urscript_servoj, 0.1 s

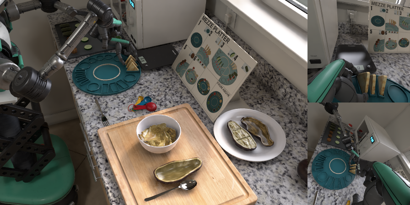R joints 130 68 -86 83 123 -95 -34, 471 -330 290, 0 0 -100, 50 87 0, 29, tips 16 16 107, 16 78 108, 6 43 75, -10 41 66, -21 39 59. L joints 99 20 -101 86 47 -36 112, 622 -118 32, 9 -69 -72, -99 -10 -3, 33, tips 16 -14 124, 15 -80 125, 6 -45 63, -10 -43 56, -22 -42 51. Torso joints 221. Base. Camera 211 -1401 973, 29 68 -67, 92 -39 0
servoj([2.2740, 1.1880, -1.4992, 1.4408, 2.1398, -1.6610, -0.5935]) # right
rq_move(177) # right
set_thumb([0.016, 0.016, 0.107]) # right
set_index([0.016, 0.078, 0.108]) # right
set_middle([0.006, 0.043, 0.075]) # right
set_ring([-0.010, 0.041, 0.066]) # right
set_little([-0.021, 0.039, 0.059]) # right
servoj([1.7263, 0.3567, -1.7553, 1.4939, 0.8224, -0.6208, 1.9533]) # left
rq_move(167) # left
set_thumb([0.016, -0.014, 0.124]) # left
set_index([0.015, -0.080, 0.125]) # left
set_middle([0.006, -0.045, 0.063]) # left
set_ring([-0.010, -0.043, 0.056]) # left
set_little([-0.022, -0.042, 0.051]) # left
set_torso([0.221])
set_base([0.000, 0.000, 0.0000])

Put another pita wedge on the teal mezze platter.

servoj([2.2735, 1.1876, -1.4994, 1.4379, 2.1400, -1.6620, -0.5958]) # right
rq_move(178) # right
set_thumb([0.015, 0.017, 0.107]) # right
set_middle([0.006, 0.043, 0.074]) # right
set_ring([-0.010, 0.041, 0.065]) # right
servoj([1.6858, 0.3763, -1.7353, 1.5019, 0.7610, -0.5823, 1.9997]) # left
rq_move(208) # left
set_thumb([0.015, -0.026, 0.123]) # left
set_index([0.016, -0.068, 0.124]) # left
set_base([0.000, 0.000, -0.0001])
